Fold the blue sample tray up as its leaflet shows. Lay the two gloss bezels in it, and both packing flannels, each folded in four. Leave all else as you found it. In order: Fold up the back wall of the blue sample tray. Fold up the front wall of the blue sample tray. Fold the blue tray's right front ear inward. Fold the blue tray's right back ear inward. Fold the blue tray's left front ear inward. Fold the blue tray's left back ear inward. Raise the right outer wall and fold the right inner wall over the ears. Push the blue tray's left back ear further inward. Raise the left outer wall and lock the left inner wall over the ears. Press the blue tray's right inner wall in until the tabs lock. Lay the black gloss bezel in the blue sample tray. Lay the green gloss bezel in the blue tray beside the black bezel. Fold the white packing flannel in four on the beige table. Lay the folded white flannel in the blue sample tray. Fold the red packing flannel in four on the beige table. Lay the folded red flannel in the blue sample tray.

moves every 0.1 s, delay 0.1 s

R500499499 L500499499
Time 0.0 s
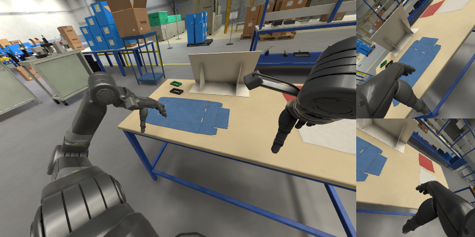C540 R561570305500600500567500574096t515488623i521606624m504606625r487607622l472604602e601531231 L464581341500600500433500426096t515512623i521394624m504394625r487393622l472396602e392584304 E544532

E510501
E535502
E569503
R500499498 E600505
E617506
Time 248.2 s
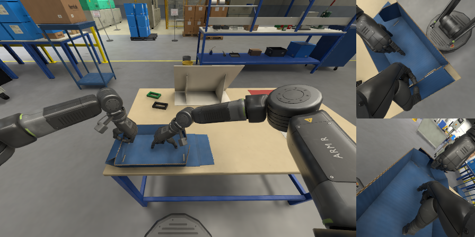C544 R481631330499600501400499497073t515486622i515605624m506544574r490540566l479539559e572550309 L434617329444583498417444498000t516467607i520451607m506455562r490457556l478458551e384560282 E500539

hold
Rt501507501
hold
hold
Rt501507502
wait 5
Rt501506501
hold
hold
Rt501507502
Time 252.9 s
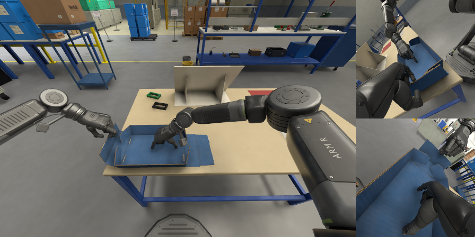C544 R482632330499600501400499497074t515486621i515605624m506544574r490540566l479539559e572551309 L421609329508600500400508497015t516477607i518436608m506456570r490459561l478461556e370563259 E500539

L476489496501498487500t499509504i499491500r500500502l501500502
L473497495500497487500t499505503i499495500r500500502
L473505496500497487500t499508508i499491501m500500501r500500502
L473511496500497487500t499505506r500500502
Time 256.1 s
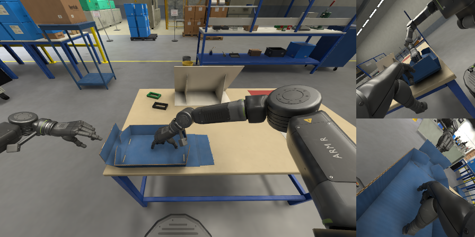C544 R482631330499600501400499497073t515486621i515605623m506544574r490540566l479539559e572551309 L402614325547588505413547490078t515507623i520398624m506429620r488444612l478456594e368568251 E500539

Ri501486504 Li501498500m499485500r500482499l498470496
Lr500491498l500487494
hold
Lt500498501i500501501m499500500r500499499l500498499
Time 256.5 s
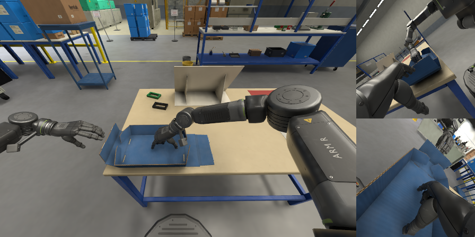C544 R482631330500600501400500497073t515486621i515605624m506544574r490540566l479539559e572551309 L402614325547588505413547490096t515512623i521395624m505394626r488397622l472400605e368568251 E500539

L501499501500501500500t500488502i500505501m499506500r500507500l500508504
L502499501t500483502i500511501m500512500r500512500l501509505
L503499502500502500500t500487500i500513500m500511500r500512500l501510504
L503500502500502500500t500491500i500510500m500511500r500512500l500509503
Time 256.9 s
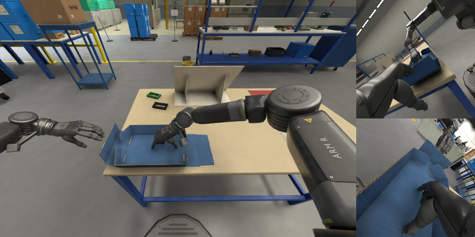C544 R482631331499600501400500497073t515486621i515605624m506544574r490540566l479539559e572550309 L402614325547588504412547491085t515501625i521402626m504400626r488401622l472404607e368568251 E500539

L503500501500502500500t500491500i500510500m500512500r500512500l500509502
L502500501500502501500t500494500i500504500m500512500r500505500
L503499501500502501500i500503500m500505500r500505500l500503500
L503499501501502500500t500502500i500499500
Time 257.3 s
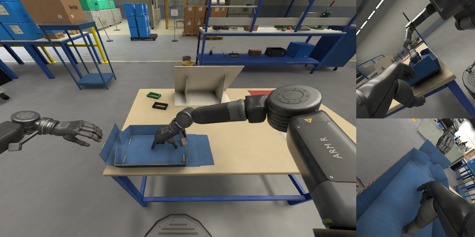C544 R482631331499600501400500497073t515486621i516605624m506544574r490540566l479539559e572550309 L403614325547588503412547493059t515489625i521415626m504415626r488416621l473416610e368568252 E500539

L503499501t500492499i500505499m500502499
Ri500486503 L504500501500501500500t500499500i500502500m500502500
L505499501t500494500i500503500m500503500
L505499501t500503500m500501500
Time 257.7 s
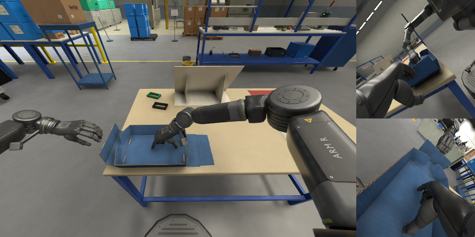C544 R482631331499600501400499497073t515486621i515605624m506544574r490540566l479539559e572550309 L404614325547588503412547495052t515485624i521418625m504418625r488418622l472416609e369568253 E500539

L505499501i500501500
L505499501m500499500
L505499501
L504499501
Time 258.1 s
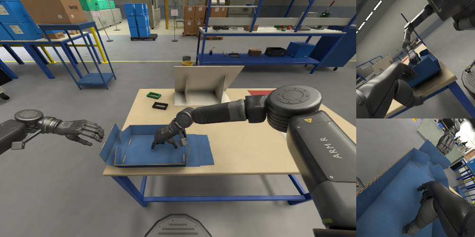C544 R482631330499600501400499497073t515486621i515605624m506544574r490540566l479539559e572551309 L405613325547588503412547495053t515488624i521419626m504419625r488418622l472416609e369568253 E500539

L504499501
L505500501
L504500501
hold
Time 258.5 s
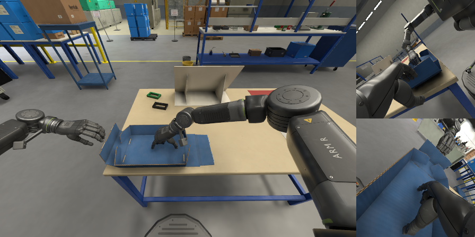C544 R482631330499600501400499497073t515486621i515605624m506544574r490540566l479539559e572551309 L407613325547588503412547495054t515488624i521419626m504419625r488418622l472416609e369568253 E500539

hold
hold
L501499501
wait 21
L508501501500502500500
L516501502500503500500e502499506
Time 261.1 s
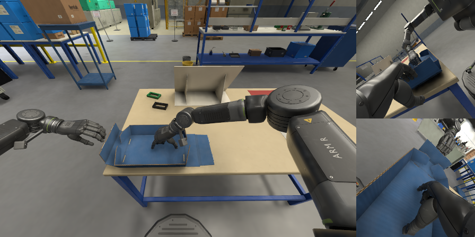C544 R482631330499600501400499497073t515486621i515605624m506544574r490540566l479539559e572551309 L407613326547588503412547495054t515488624i521419626m504419625r488418622l472416609e369568253 E500539

L526497502
L531491502
L536491501
Rt500506502 L537494501
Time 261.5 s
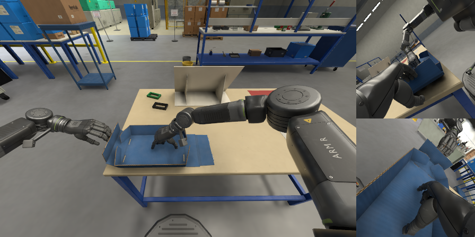C544 R482632331499600501400499497073t515486621i515605624m506544574r490540566l479539559e572551309 L415612326547588501412547497054t515488624i521419626m504419625r488418622l472416609e369568254 E500539

L537500501
L535504501
L534509501i500499500
L532513501500500501500t500499500e504505509
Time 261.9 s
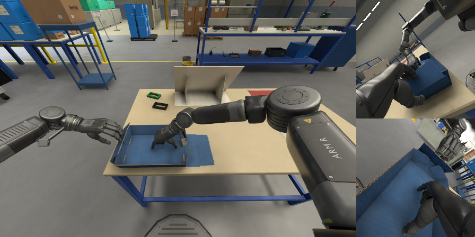C544 R481632331499600501400499497074t515485621i515604624m506544574r490540566l479539559e572551309 L429612326547588502412547497054t515488624i521420625m504419625r488418622l472416609e370569255 E500539

L524515501500500503500e504503509
L515514501500500505500i501500500r500501500l500501500
L509511501500500508500m500500501
L506510501499500511500m500499501r500502500l500501500
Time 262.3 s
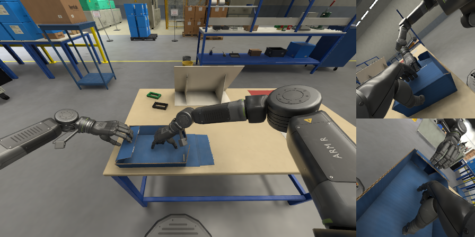C544 R482632330499600501400499497073t515486622i515604624m506544574r490540566l479539559e572551309 L438616327544590502410544497052t515487624i521419625m504421624r488418622l472416609e371570258 E500539

L505510501499500513500t500495500i499502500m500499501r500501500l500501500
Rt501506501i501487503 L503511501499500513500t500490499i499505500m500500501r500502500l500502500
L502511501499500512500t501484498i499509499m500502501
L501513501499500511500t500488498i500507499m500501502r500506500l500506500
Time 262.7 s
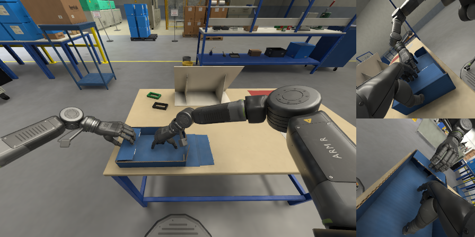C544 R482632331499600501400499497073t514486622i515604624m506544574r490540566l479539559e572551310 L439618327532595502405532497047t515484624i521421625m504424623r488420622l472418610e371569260 E500539

L501514501t500491499r500507500l500506500
R504515499t502506501 Lt500494499i500505500
L501510501499501503500t500497500i500502500m500500502
Rt502506502 Lt500498500
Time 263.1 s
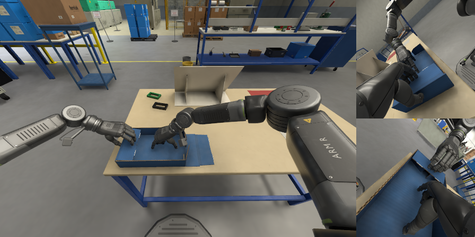C544 R482632331499600501400499497073t514486622i515605624m506544574r490540566l479539559e572551310 L439619327525597502403525497043t515482624i521423625m505424623r488427622l472425610e372568261 E500539

Lt500499500i500501500m499499502
Lt500499500
Lt500499500
Lt500499500i500500501
Ri502487503 Lt499500500m500498502
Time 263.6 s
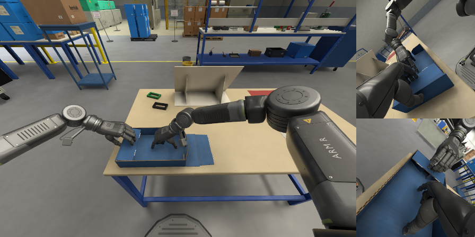C544 R481632331499600501400499497073t514486622i515604624m506544574r490540566l479539559e572551310 L439619327525597501403525498045t515484624i521423625m504425623r488428622l472425610e372568262 E500539

Rt503506501
Li500499500
hold
hold
Rt502506502
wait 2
Ri501487503
hold
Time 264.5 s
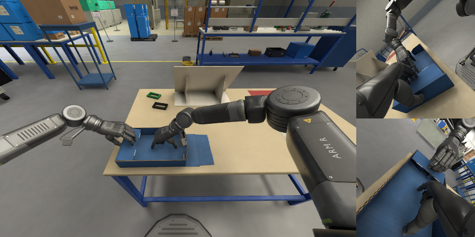C544 R481632331499600501400499497073t515486622i515604624m506544574r490540566l479539559e572551310 L439619327525597502403525498046t515484624i521422625m505425623r488428622l472425610e372568262 E500539

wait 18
Rt503506501
hold
hold
hold
hold
hold
Ri500486503
hold
hold
hold
hold
hold
hold
Ri501487504
hold
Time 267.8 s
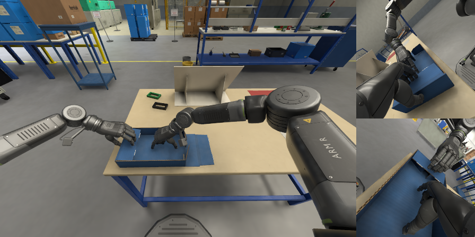C544 R481632331499600501400499497073t515486622i515605624m506544574r490540566l479539559e572551310 L439619327525597502403525498046t515484624i521422625m505425623r488428622l472425610e372568262 E500539

hold
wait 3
Ri502488503
hold
hold
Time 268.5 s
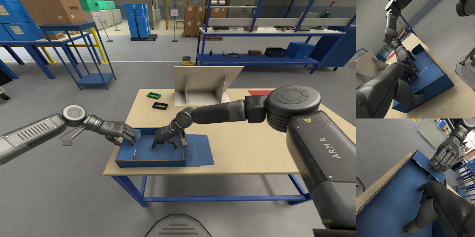C544 R482632331499600501400500497073t515486622i515604624m506544574r490540566l479539559e572551310 L439619327525597502403525498046t515484624i521422625m505425623r488428622l472425610e372568262 E500539

hold
Ri501487503
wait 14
Rt502506501
hold
Ri500487503
Rt502506502
hold
hold
Rt503507502i501487503
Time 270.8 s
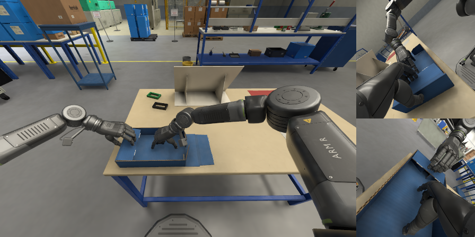C544 R481632331499600501400499497073t515485622i515604624m506544574r490540566l479539559e572551310 L439619327525597502403525498046t515484624i521422625m505424623r488428622l472425610e372568262 E500539

Rt503506501
hold
Rt503506501
Ri501487503
hold
hold
hold
hold
hold
hold
hold
Ri502487503
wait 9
Ri500486503 L500508500499500500500
L500505500499500496500
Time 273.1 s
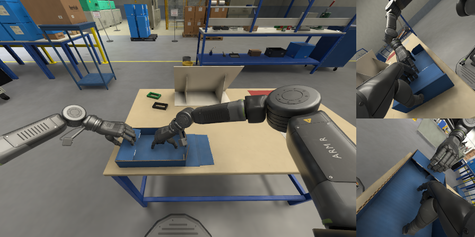C544 R482632331499600501400499497073t515486621i516605624m506544574r490540566l479539559e572551310 L439619327525597502403525498046t515484624i521422625m505425623r488428622l472425610e372568261 E500539

L499502501499500491500
L499498501499500489500t501500500
Rt502506501 L499497501500500492500
L500498501500500496500
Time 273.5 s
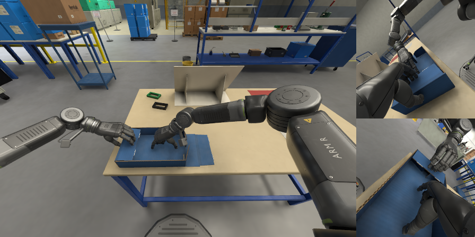C544 R482631331499600501400499497073t515486621i515605624m506544574r490540566l479539559e572551309 L439619327534594501406535498048t515485624i521422625m504423625r488428622l472425610e371570260 E500539

hold
hold
hold
hold
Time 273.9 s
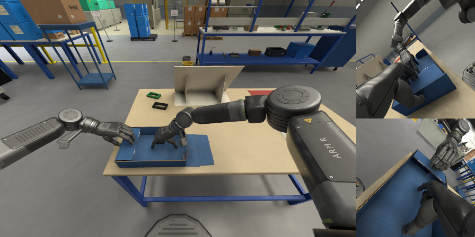C544 R482632331499600501400499497073t515486621i515605623m506544574r490540566l479539559e572551309 L439618327538592502408538498049t515486624i521422625m504423625r488428622l472425610e371570259 E500539

Rt501506501
hold
hold
hold
hold
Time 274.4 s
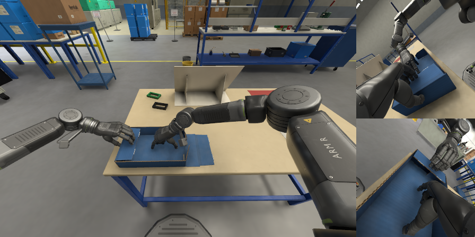C544 R482632331499600501400499497073t515486621i515605623m506544574r490540566l479539559e572551309 L439618327538592502408538498049t515486624i521422625m504423625r488428622l472425610e371570259 E500539

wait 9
Rt502507502
hold
hold
hold
hold
hold
hold
hold
Rt502506501
hold
hold
hold
hold
hold
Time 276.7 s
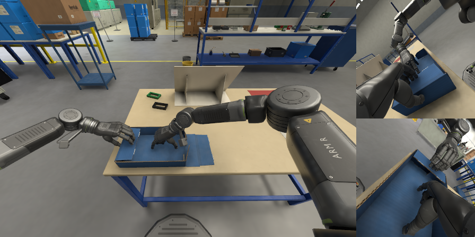C544 R482632331499600501400499497073t516486621i515605623m506544574r490540566l479539559e572551309 L439618327538592502408538498049t515486624i521422625m504422625r488428622l472425610e371570259 E500539

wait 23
Rt503506501
hold
hold
hold
hold
hold
hold
hold
hold
L501501500499500501500
L502503500499500505500
L503505500499500509500
L503507501500500511500
Rt503507502 L502508501500500510500
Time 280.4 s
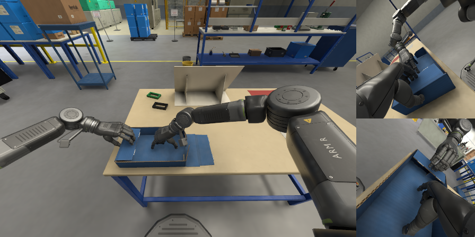C544 R482632331499600501400499497073t516486621i515605623m506544574r490540566l479539559e572551309 L439619327533594501406533497048t515486624i521422625m504422625r488428622l472425610e371570260 E500539

L502509501500500508500t500498500i500501500e501495505
L502509501500500508500t500493500i500503500m500501501l500501500
Rt503507502 L500500501500500499500t500489499i500505499m500502501
Lt500488498i500506499
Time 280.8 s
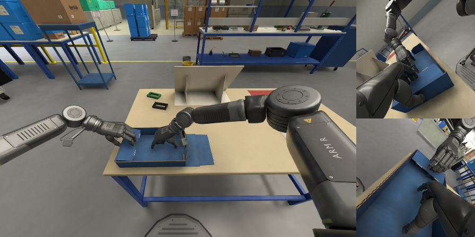C544 R481631331499600501400499497073t515486621i515605624m506544574r490540566l479539559e572551310 L439619327524597502403524497047t515484624i521422625m505423624r488428622l472425610e372567261 E500539

L500501501499500498500t501487498i500507499m500504500r500501500l500501500
Lt501487498i500506500m500505500l500502500
Lt501486498r500501500
Rt503506501 Lr500501500
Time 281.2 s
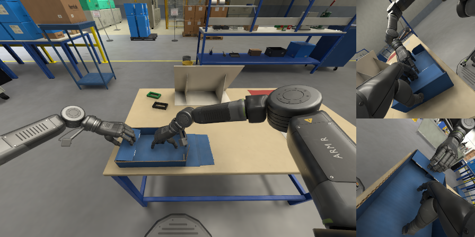C544 R482631330499600501400499497073t516486622i515604624m506544574r490540566l479539559e572551309 L439619327527596501404527497043t515482624i521425625m504423625r488428622l472427610e372568260 E500539

Rt503507501 Lt501488498
Lt500491499i500503500m500504500
Rt503507502 Lt500493499m500503499
Lt500495500i500501500
Lt500496500m500502500
hold
Lt500497499i500500499
hold
Rt503506501 Lt500498499i500499500
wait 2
Rt503507502
hold
Lt500498500
hold
Ri500487503
Rt503506501
hold
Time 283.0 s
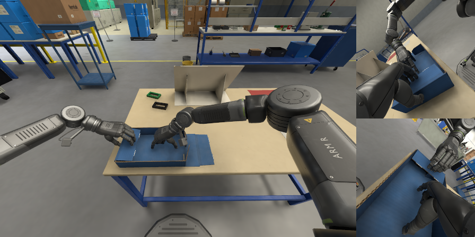C544 R482631330499600501400499497073t515486622i515605624m506544574r490540566l479539559e572551309 L439619327526596501404526497045t515484624i521425625m504424625r488429622l472428610e371568261 E500539

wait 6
R505509498 L500501501500500498500m499500500l500499500
R506502499 L500500501500500495500t500499500i500499500m500499500r500497500l500496500
R508497503499501501500 L500499501500500493500t500501500i500497500m500497500r500493500l500493500
R510492506499501503500 L500498501500500492500r500492500l501493500
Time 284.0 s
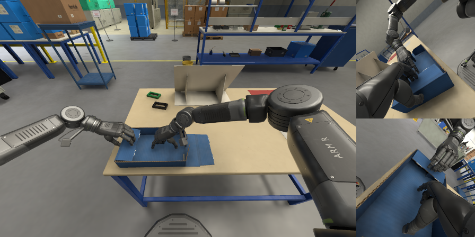C544 R482631330500600500400500497070t516489622i515604624m506544574r490540566l479539559e572550309 L439619326529596501404529497045t515484624i521424625m504424625r488429622l472426610e371568260 E500539

R511489508499501504500t499499501 L500498500500500492500m500498500
R509487508500500504500t497497501i500505500 L500498499500500493500
R506491505500500503500t497497500i500512498 L500499498500500495500
Ri500511497 L500499499m499499501
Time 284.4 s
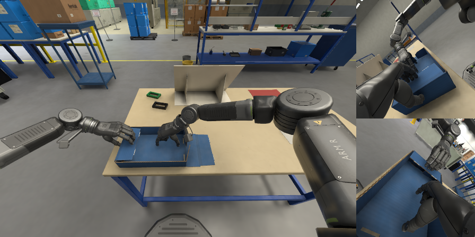C544 R485627332495600499400495498065t517489623i515594627m506544574r490540566l479539559e578552307 L439618326539592501408539498049t515485624i521422625m504421625r488421622l473419610e371570258 E500539

R501499499
Ri500503499 Lm500500501
Ri500504499 L501500499
Lm500501500
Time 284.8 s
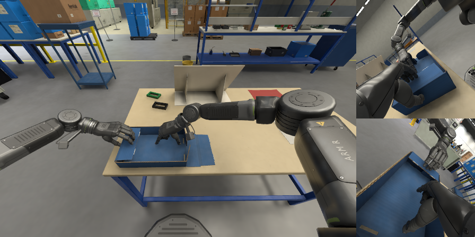C544 R486627333494600499400494497070t515488623i515602625m506544574r490540566l479539559e579552307 L439618326541591501409541498049t515485624i521422625m504420626r488421622l473419610e371570258 E500539

hold
Lm500502500
Rt505503501i501503499m500500501
Rt532522502i503511495m499499515r500499505l500500501
Rt556552490i506525486m498529545r498509535l500499513
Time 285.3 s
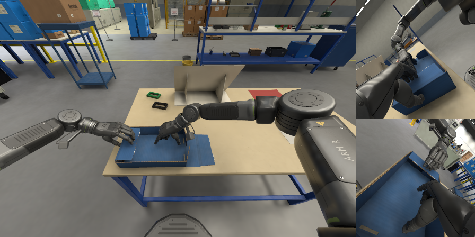C544 R486627333494600499400494497071t516489623i515606624m506544575r490540566l479539559e579552307 L439618326541591501409541498049t515485624i521422625m504420626r488421622l473419610e371570258 E500539

R501499499t552578470i509530479m498582543r494552553l492521540
Rt516587454i508525479m499601512r492596529l483564537
Rt483566462m500573484r495587498l481576512
Rm501528483l486557487 Lm501503499
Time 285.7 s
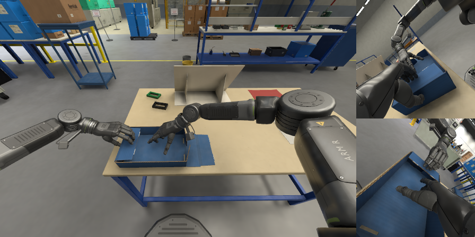C544 R486627333494600499400494497045t581568595i524638603m504619625r484592622l471563602e579552307 L439618326541591501409541498049t515485624i521422625m504420626r488421622l473419610e371570258 E500539

Rt488511493m500510491l496525484
Rt494504498m500507493r500508492l501509492
Rl502504496
R498505500500500503500r500505495
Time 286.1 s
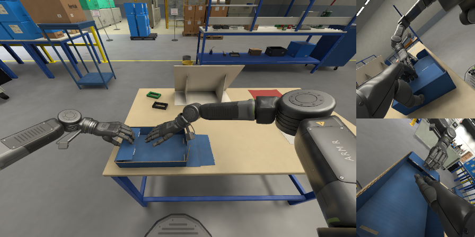C544 R486627333494600499400494497030t558603574i526643597m504651604r483640602l459621587e579552307 L439618326541591501409541498049t515485624i521422625m504421625r488421622l473419610e371570258 E500539

R493516501500500509500 Lm500502500
R490526501500500513500t501500500e504541497
R489530501500501515500
R481524501501501512500t499500500
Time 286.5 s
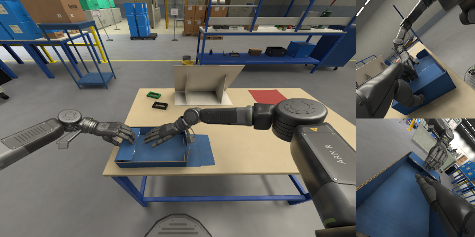C544 R483632334485599499401485497030t556604575i526643597m504653602r483645597l460623585e580561307 L439618326541591501409541498049t515485624i521422625m504421625r488421622l473419610e371570258 E500539

R468516500501500507500t497501500
R466506499
R478501499500500501500t499501500
hold
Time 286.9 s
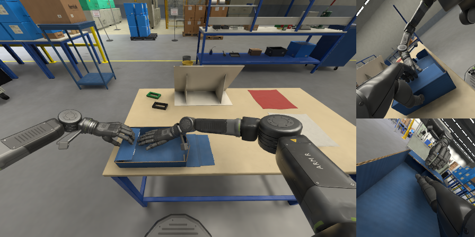C544 R472639334474597499403474497029t555604575i526643597m504654602r483645597l460623585e574573306 L439618326541591501409541498049t515486624i521422625m504421625r488421622l473419610e371570258 E500539

hold
Lm499502500
Rt501500500
R498499499t499500500
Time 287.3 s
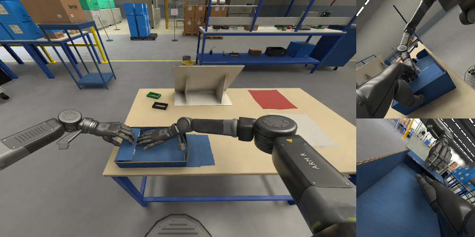C544 R471639334474597499403474498030t556604574i526643597m504654602r483645597l460623585e573573307 L439618326541591501409541498049t515486624i521422625m504422625r488421622l473419610e371570258 E500539

R496499499 Lm500502501
R495499499
R495499499
R494499499e492496502 Lm500501500
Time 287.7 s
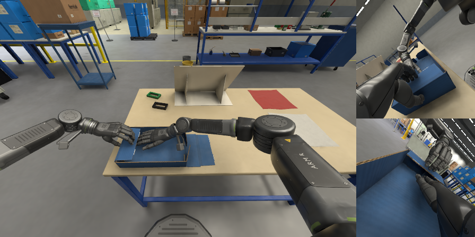C544 R469639334474597499403474498029t555604574i526643597m504654602r483645597l460623585e572574307 L439618326541591501409541498049t515486624i521422625m504422626r488421622l473419610e371570258 E500539

R494499499e492496502
R494498499
R495499499
R494498499
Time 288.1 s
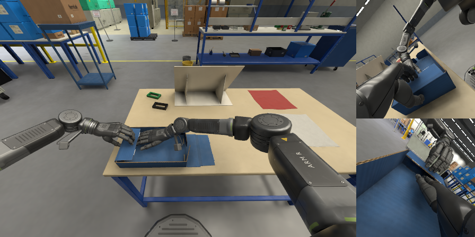C544 R467639334474597499403474498030t555604574i526643597m504654602r483645597l460623585e569573307 L439619326541591501409541498049t515486624i521422625m504421626r488421622l473419610e371570258 E500539

R494499499501499500500
R494498499 Lm500501499
R495499499
R495499499
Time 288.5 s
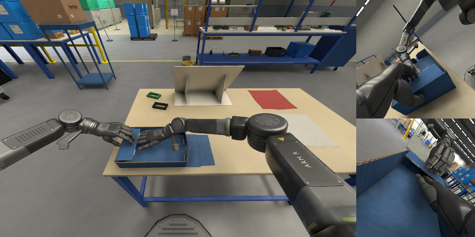C544 R464639334474597499403474497030t555604574i526643597m504653602r483645597l460623585e567573308 L439619326541591501409541498049t515486624i521422625m504422625r488421622l473419610e371570258 E500539

R494499499 Lm501500500
R495499499
hold
hold
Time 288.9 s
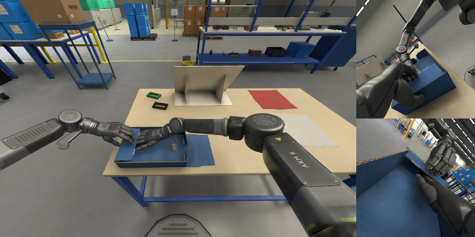C544 R462639333474597499403474497029t555604574i526643597m504653602r483645597l460623585e565573308 L439619327541591501409541498049t515486624i521422625m504422625r488421622l473419610e371570258 E500539

Lt500498500m500499501
hold
R505498499
R519498500 Lm499499501
R534498500500500499500
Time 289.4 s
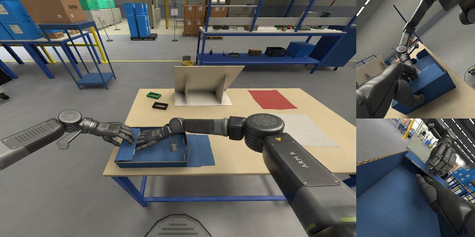C544 R463639333474597500404474497029t555604574i526643597m504653602r483645597l460623585e565573308 L439619327541591501409541498049t515485624i521422625m505421625r488421622l473419610e372570258 E500539

R541496498500500495500e528483498
R538493495500500490500
R530485493500500487500 Lt500500501m500501500
R524480490499501486500
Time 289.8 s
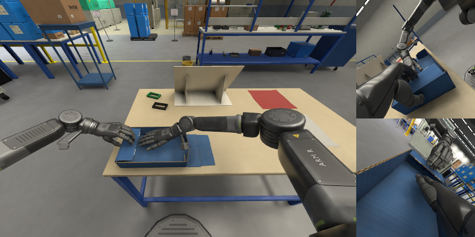C544 R477638333482598500402482497030t555604574i526643597m504653602r483645597l460623585e575568307 L439619326541591501409541498049t515485624i521422625m504420626r488421622l473419610e371570258 E500539

R517472491500501486500 Lt500501500
R511471492500500488500 Lt500500499
R505479495500500492500 Lm500502500
hold
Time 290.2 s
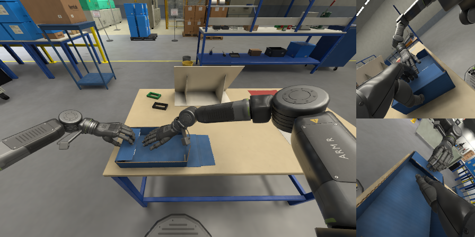C544 R484628330499600500400499498030t555604574i526643597m504653602r483645597l460623585e575550308 L439619327541591501409541498049t515485624i521422625m504420626r488421622l473419610e371570258 E500539

R501498499
hold
hold
Lm501502499
hold
